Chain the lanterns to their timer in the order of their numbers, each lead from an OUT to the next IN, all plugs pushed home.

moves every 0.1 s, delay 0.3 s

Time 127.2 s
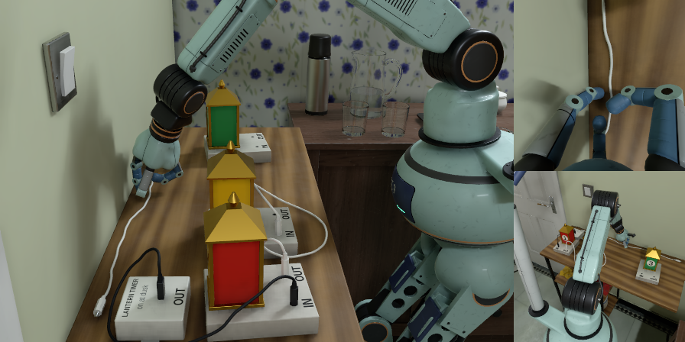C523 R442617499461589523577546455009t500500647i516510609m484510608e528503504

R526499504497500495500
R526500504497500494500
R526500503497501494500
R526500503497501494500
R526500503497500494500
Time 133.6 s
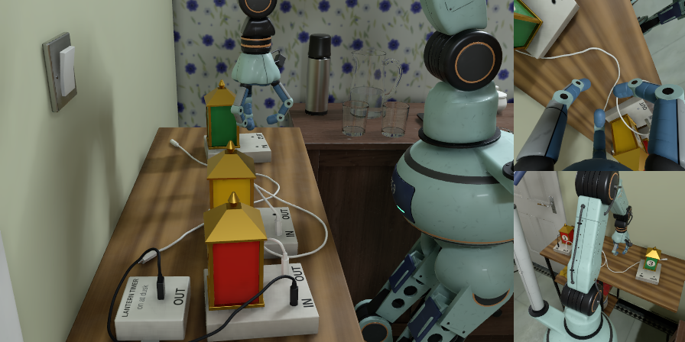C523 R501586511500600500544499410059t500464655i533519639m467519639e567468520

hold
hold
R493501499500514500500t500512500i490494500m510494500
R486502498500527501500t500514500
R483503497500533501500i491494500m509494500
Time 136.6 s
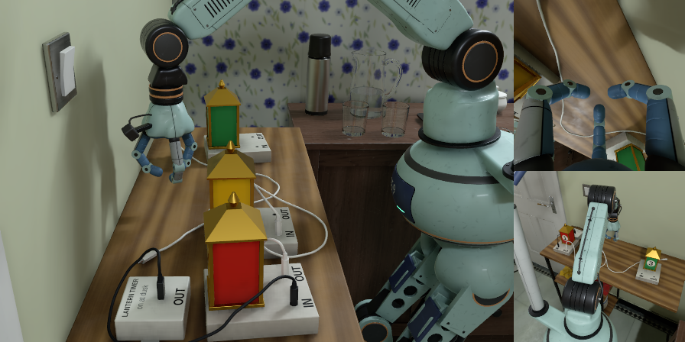C523 R461602478498600501462498593028t500477633i519511632m481511633e533496503

R501509472500512501500
R501508472499510501500
R501508473499509501500
R502508473500508500500
R502507474500507500500
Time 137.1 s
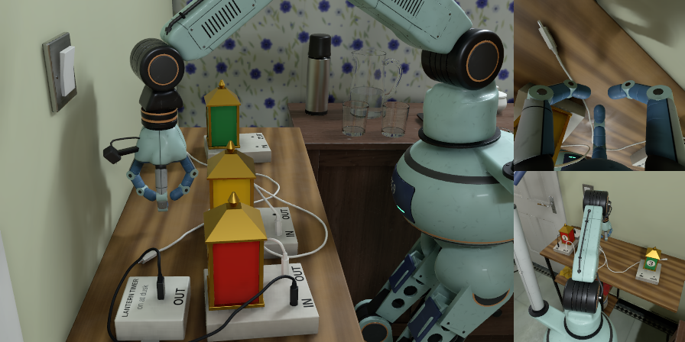C523 R460608462497600502488498599028t500478633i519511632m481511633e531503494

R502507474500506501500
R502506475500505501500
R502506478499504500500
R501504486499502500500
hold
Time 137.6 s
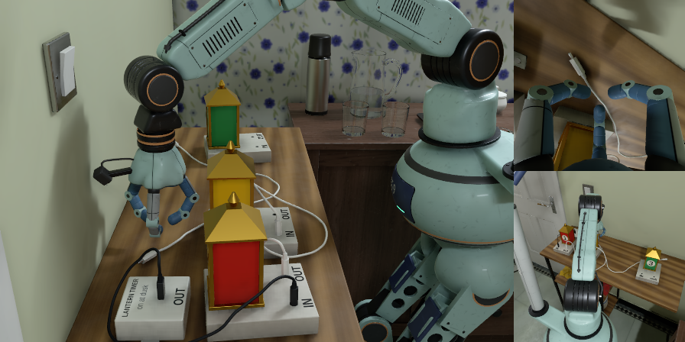C523 R461612447497600502502498600028t500478633i519511632m481511633e530510486

hold
hold
hold
R501505499500501500500
R501511497500503500500
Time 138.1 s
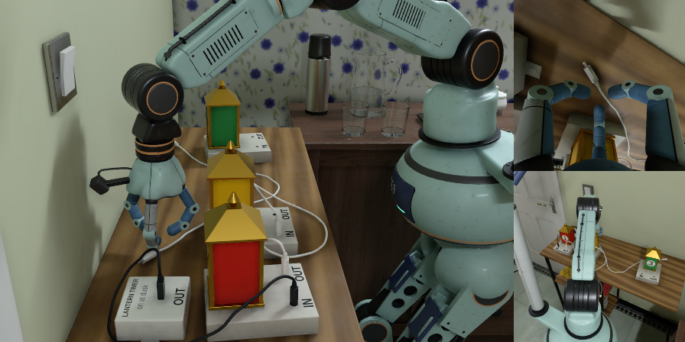C523 R462613442497600501505499600028t500478633i519511632m481511633e530513483

R501514497
R500514498500502500500
R500513500
R500512500500501500500
R500507500
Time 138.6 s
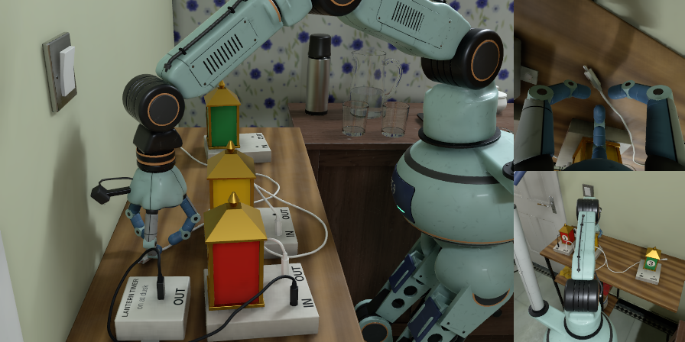C523 R462618441497600501508499600028t500478633i519511632m481511633e529515482

hold
hold
R500501500t500504500i496498500m503497500
R500500500
Rt500504500i496498500m504498500
Rt500503500i496497500m504498500
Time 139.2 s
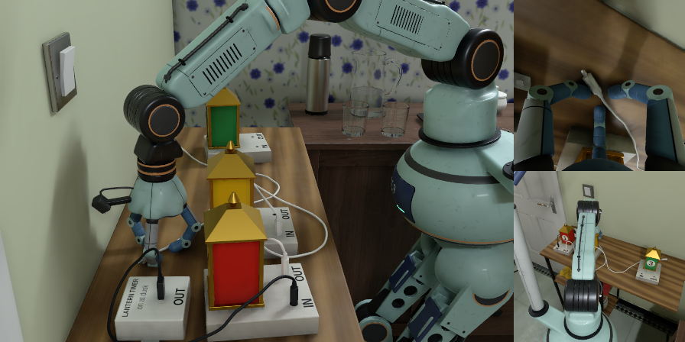C523 R462621441497600501509499600028t500478632i519511632m481511632e529518482

Rt500503501m504498501
Rt500503500i496497500
Rt500504500i496498500m504498500
Rt500504500i496498500m504497500
Rt500499500i501500500m504497500
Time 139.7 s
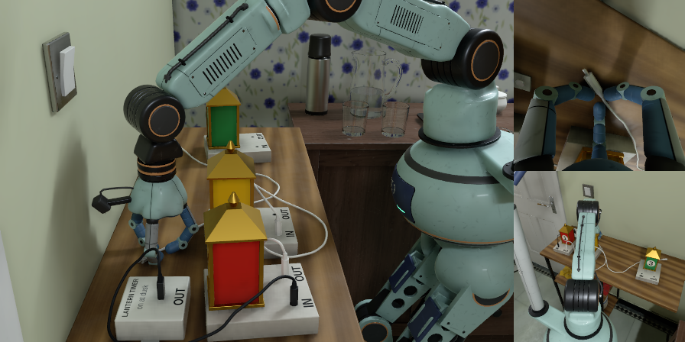C523 R462621441497600501509499600015t500484632i513508632m487508632e529518482

Rm504497500
Ri501500499m505498500
Rm505498500
Rm505498500
Rm504497500
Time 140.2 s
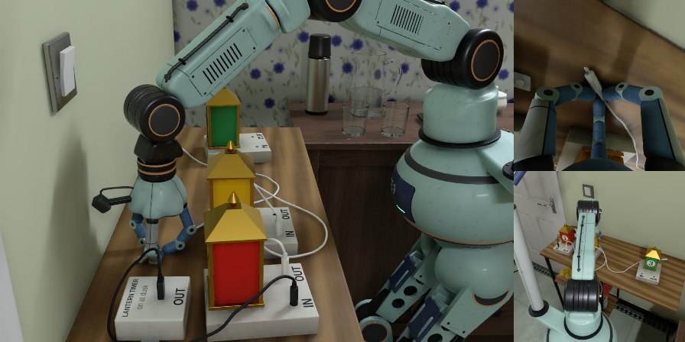C523 R462621441497600501509499600010t500485633i513507633m492504633e529518482

Rm504497500
Rt500502499i498500499m501499498
Rt500504498i495498497m503498496
Ri494498497m503498496
Ri495498498
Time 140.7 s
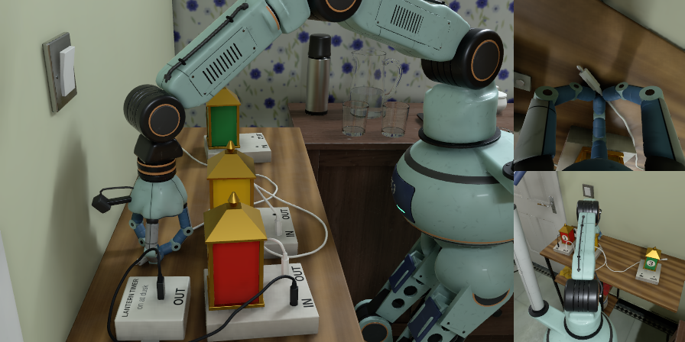C523 R462621441497600501509499600006t500485632i513507632m497501633e529518482

Rt500503501i501501501m499501501
hold
Rt500504501
Rt500505500
Rt500505500
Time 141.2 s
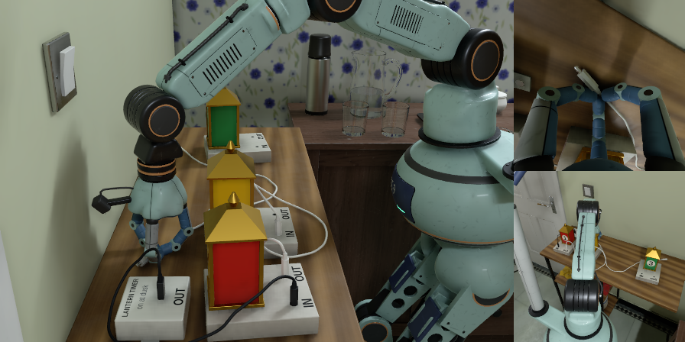C523 R462621441497600501509499600003t500488632i512506632m497501632e529518482

Rt500505500
Rt500505500m500499500
Rt500506499
Rt500506499
Rt500502498i498499499m501496498
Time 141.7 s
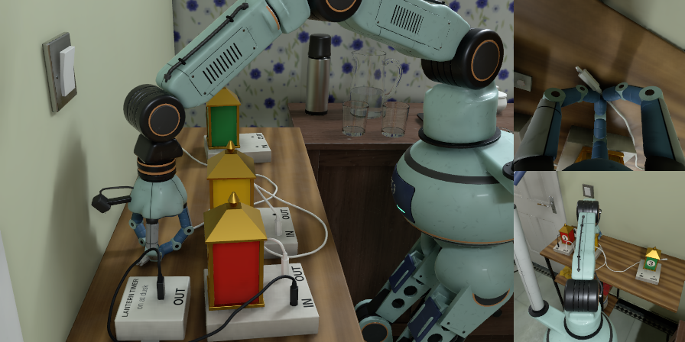C523 R462621441497600501509499600002t500493633i513507633m496504633e529518482

Rt500504497i495497498m504494496
R500500501t500505495i493496496m506493494
R500494500t500506496
R499489503t500505497i496498497m505494496
R499487512500497499500t500504498i497499498m503495497
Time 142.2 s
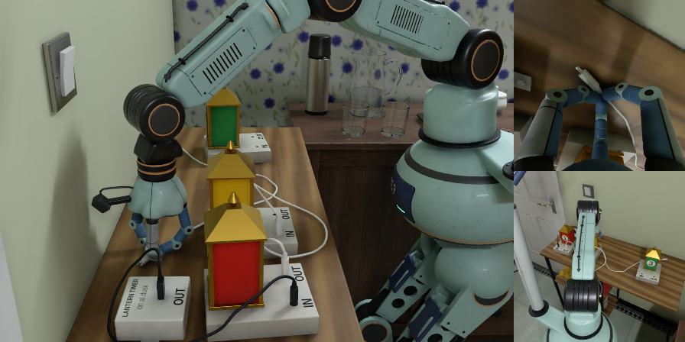C523 R462621441497600501509499600001t500494633i512506633m496506633e529518482

R499488522500494498500
R498486528499492498500
R499485531499491498500
R499484536499489499500
R500484540500487499500
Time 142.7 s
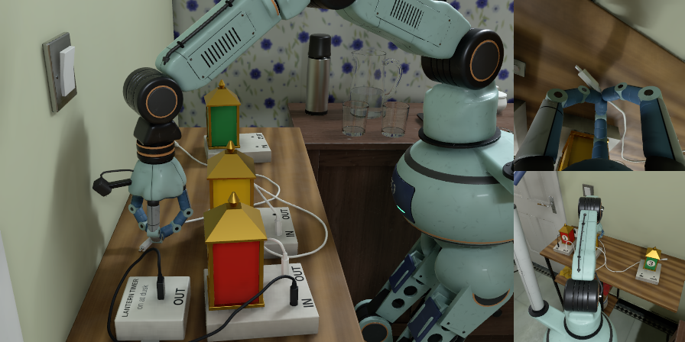C523 R462615448499600501503499600001t500495634i512506633m496505633e529513485

R502485542500487499500
R504486542500486499500
R507486544500485500500
R511486543500483500500
R518484541501478500500
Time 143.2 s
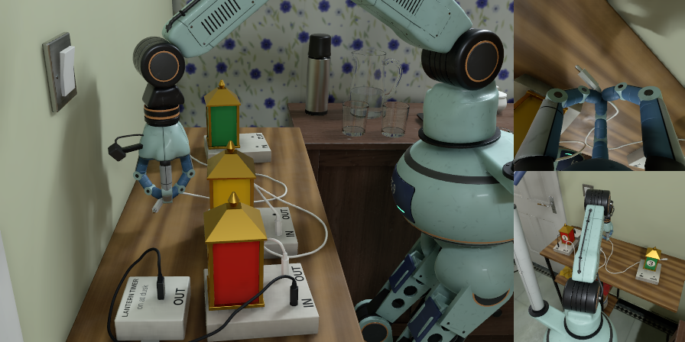C523 R462607469500600499480501598001t500495634i512506633m496505633e531502497

R526484536502475501500
R534485530503473503500m504495497
R541486524505473505500t500504497i496499498
R545488518507473507500i495498497m505494496
R546489510508473508500t500505496
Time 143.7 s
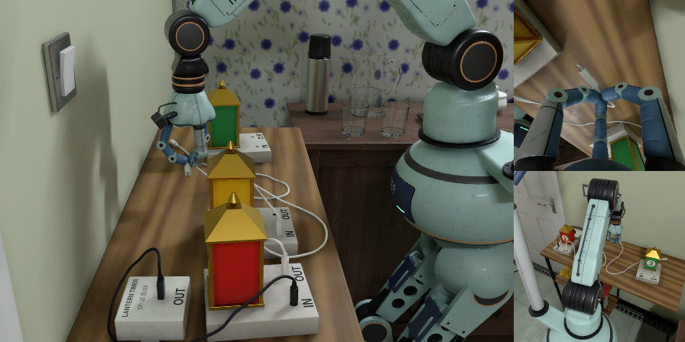C523 R472599491498600500444498583001t500495634i512506633m496505633e540487508

R546490500512472510500
R545492490515473513500
R541494481517477515500t500504497i496499498m504495497
R533496476517482516500t500503497i497499498m503495497
R524498472518486519500
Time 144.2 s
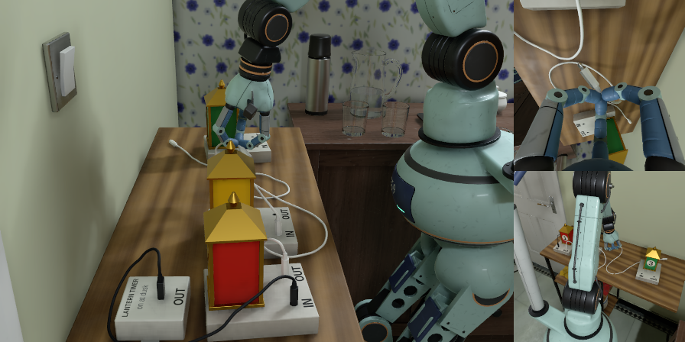C523 R495592497478597512413475542000t500495634i512506633m496505633e562470512

R515501470517491522500
R507506469515495523500
R502511470512498522500
R499515474510499520500
R498516478508500518500
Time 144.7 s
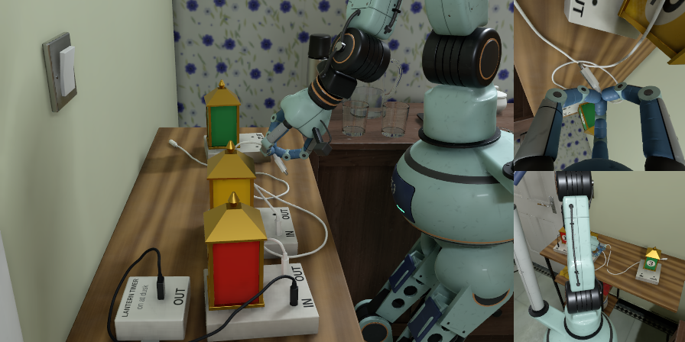C523 R509591483441575530422437504001t500494634i512505633m496505633e572468502

R497515482507500515500
R497513485506500512500
R498508491504500507500
hold
R500500501500499501500
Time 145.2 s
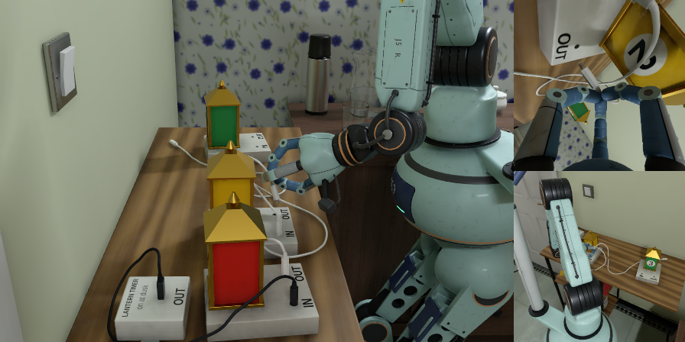C523 R508598471421546541447416491001t500494634i512505633m496505633e564485473

hold
hold
hold
R500500500
hold
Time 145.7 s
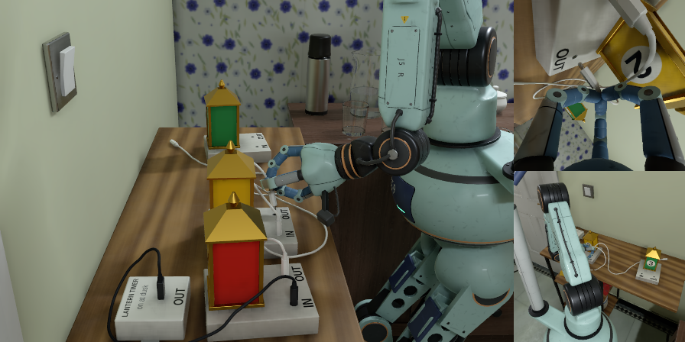C523 R507599469418541541451414488001t500494634i512505633m496505633e563490468

hold
R499501500499499496500
R497502500497498492500
R496503501497498490500
R496504501497498490500
R496505501498498492500
R496504501498498495500
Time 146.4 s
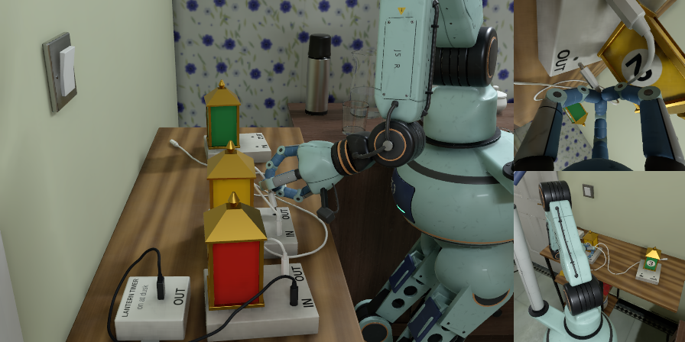C523 R507600469421548538445417490001t500494634i512505633m496505633e563488470

R497503501499499497500
R499503501
R500504501
R500504500
R501502499499499495500
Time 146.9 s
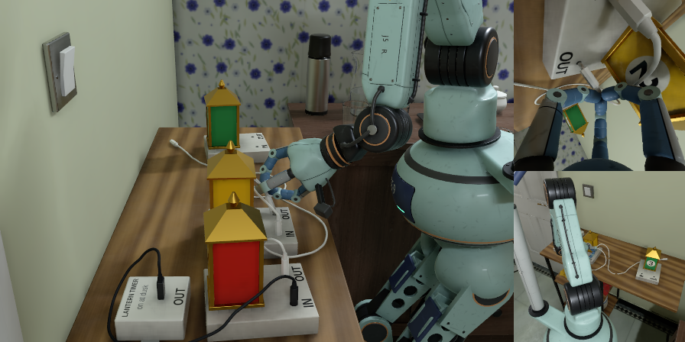C523 R505602470426557535436424490001t500494634i512505633m496505633e562485476

R502500498497498491500
R503499499496498489500
R503500499497498488500
R503500498497498488500
R502500497497498488500
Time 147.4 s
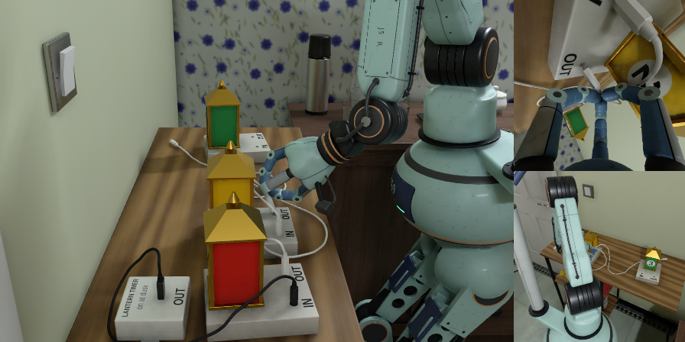C523 R505603469430564532430429491001t500494634i512506633m496505633e562483478

R502500498497498489500
R502501498497498489500t500504498
R502501498498499493500
hold
hold
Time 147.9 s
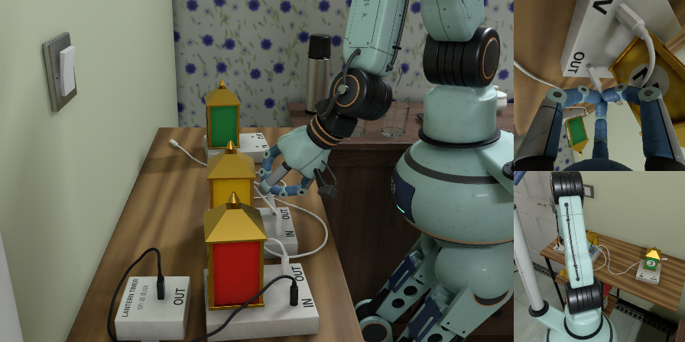C523 R507603468444579525417444492001t500494633i511507632m496506633e563477487

hold
hold
R502501499499499493500t500505497i495497497m506493495
R503501497497498487500t500507495i493495495m508492493
R503501497496497486500m508491493
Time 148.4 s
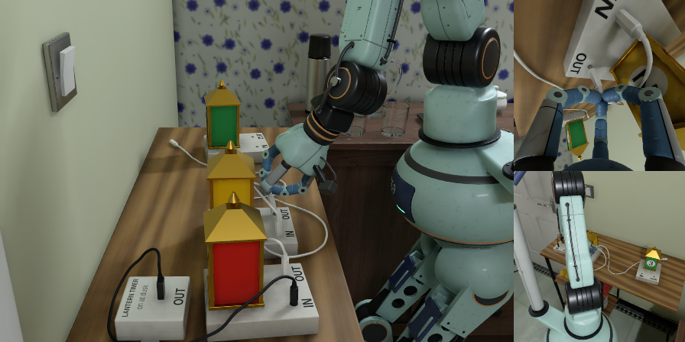C523 R507603468448582524415448492001t500495633i511507632m496506634e564476489

R503501497496497485500
R503501497496498485500
R502502497495498485500
R502503498496497485500
R501503498496497486500
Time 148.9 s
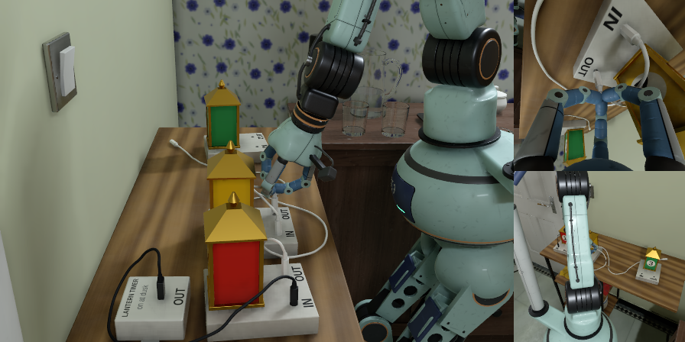C523 R509603467467593517406468491000t500496633i511507632m496506633e564474494

R501507498497498491500
R501511499
R501513500
R500515500
R500517501
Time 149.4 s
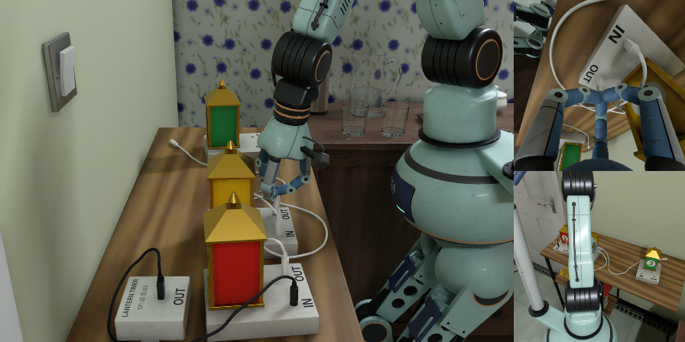C523 R510604465486599509402487489000t500496632i511506632m496506633e560475497

R501518501
R502517502
Ri493495498
Rm508491496
Rt500504499
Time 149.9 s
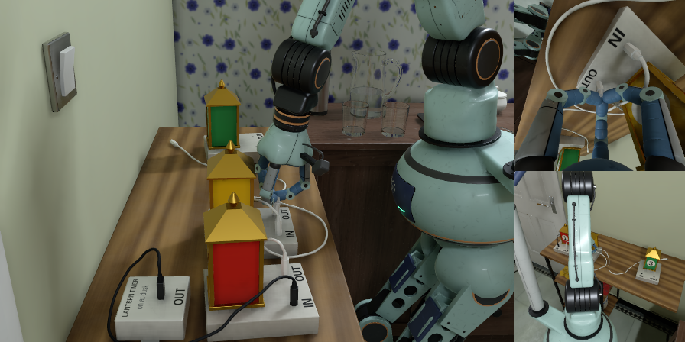C523 R510606465485599508402486489000t500497630i511508629m496507631e559476495

hold
hold
R502506499m508492496
R502500499t500498500i497497500m503495498
R502500498t500487502i504501501m492501500
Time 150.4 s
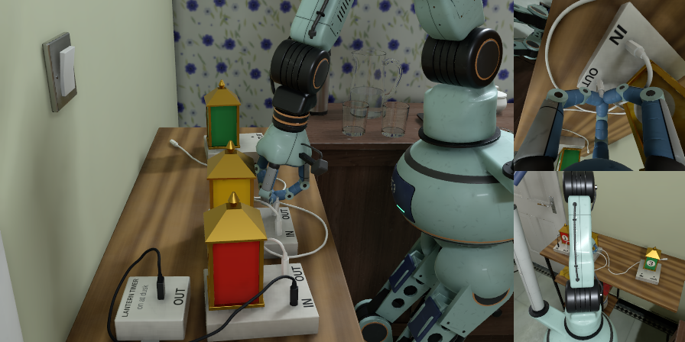C523 R510607465486599508402487489000t500497630i511508629m496507631e558477495

R502499498t500481502i508504502m485505501
R505488497t500482502i510504503m484506501
R507473496i507503502
R512464496t500497500i503501501
R515463495t500500499m499500500
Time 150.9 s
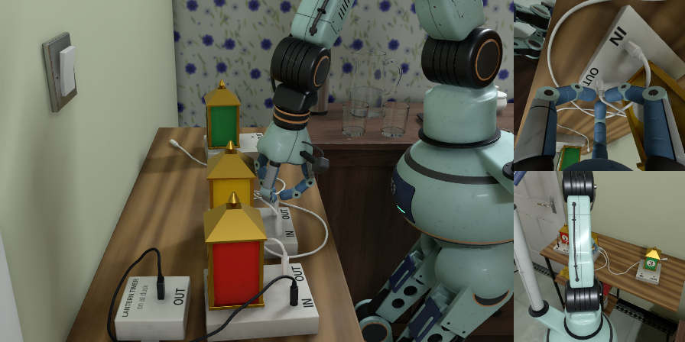C523 R511605465486599509401487489018t500482633i516510631m487509632e559476496

R517466495
R517471495
R511484497
hold
hold
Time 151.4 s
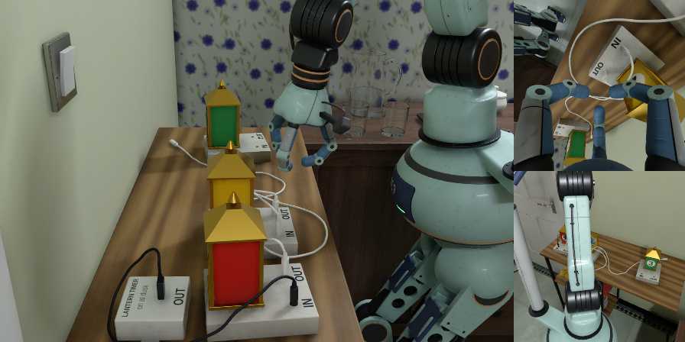C523 R518586462486599509402487488031t500476632i520512633m480512632e571468503

hold
B499499500
R500500500 B495495500
B487487499
B479479498
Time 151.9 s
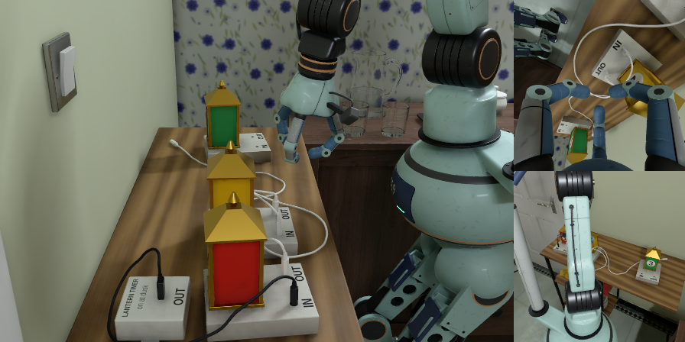C523 R520584462486599509401487489031t500477632i520512633m480511632e574466504

B473474498
B471472498
B474475498
B479480499
B488488499
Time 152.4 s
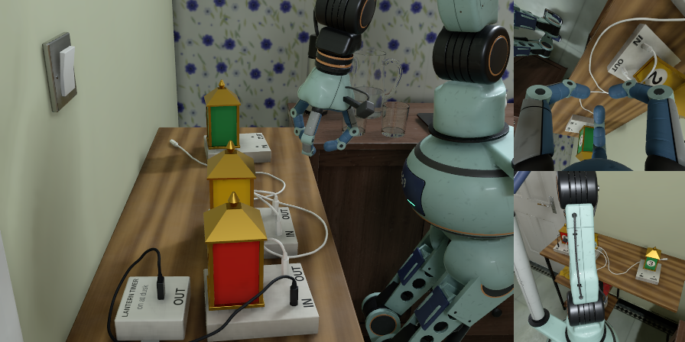C523 R529584472486599509401487489031t500477632i520512633m480511632e582466513

hold
hold
hold
hold
hold
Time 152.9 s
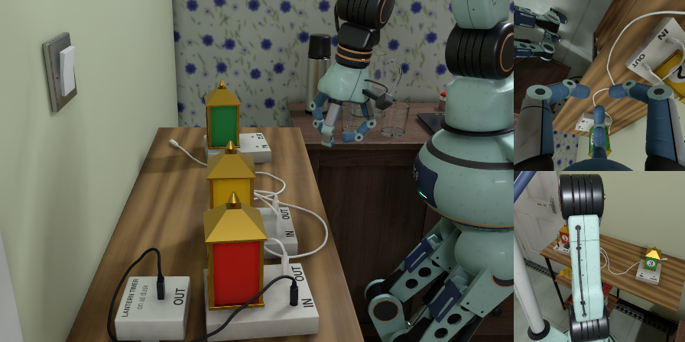C523 R537584480486599509401487489031t500477632i520512633m480511632e591466523

hold
hold
R487501509499493497500
R473502520499484494500t500503499i496498498m503498499
R461504530498477493500t500501500i499499499m501500500
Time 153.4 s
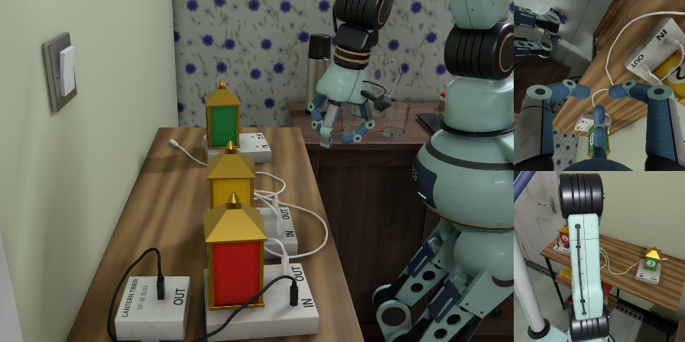C523 R536584480486599509401487489031t500477632i520512633m480511632e591466522

R454506534498471492500t500503499i496498498m504498498
R447507535498464492500t500500501i501501501m499500501
R443509534497460494500i501501501
R442511532498457497500t500499501m498501501
R442512529500453499500
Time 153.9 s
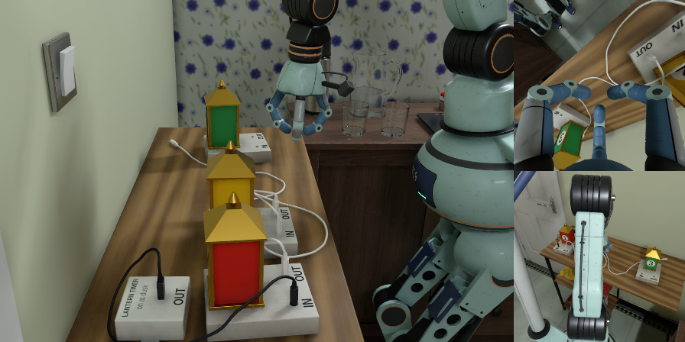C523 R518586493496600503412498452025t500479632i518510631m483510631e583469525

R446512523500452501500
R447514519500451501500
R448515518500452501500
R448517521501453501500
R453516525501460502500
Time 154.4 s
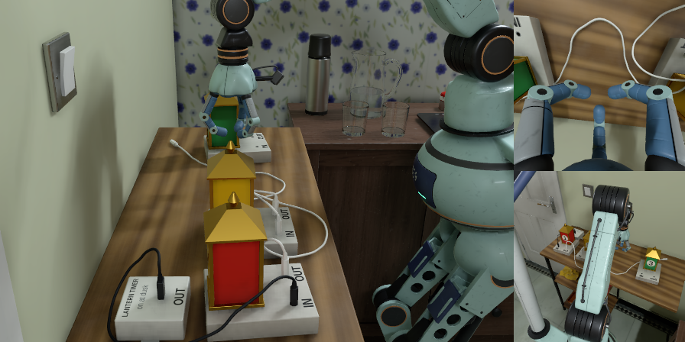C523 R487591509501600499477499403028t500478633i519511632m481511632e561483528

R457515528500466502500
R463513531500473503500
R468513533501478503500
R476511533501484503500
R482511534500490503500
